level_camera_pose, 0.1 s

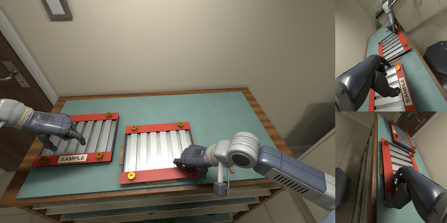R 78 561 243, 0 100 0, -91 0 41, 22, tips 17 21 107, 17 72 108, 6 44 74, -10 41 66, -21 39 60. L -317 452 282, 1 100 0, -97 1 -24, 47, tips 15 -4 123, 15 -89 124, 7 -43 74, -10 -40 66, -22 -39 60. Base. Camera 1456, 0 72 69, 100 0 0
R520640311500600500409500541022t500500500i500500500m500500500r500500500l500500500 L421613321501600500403501476047t500500500i500500500m500500500r500500500l500500500 B500500500

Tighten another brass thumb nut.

R519640311500600500402500519022 L421613321501600500403501476048i500501499
